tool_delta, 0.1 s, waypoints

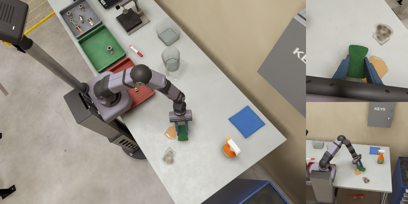R -18 1269 245, 3 83 -55, -100 0 -5, 42. Camera 1292, -15 93 34, 99 16 0

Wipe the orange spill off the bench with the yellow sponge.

R467542482501499498498
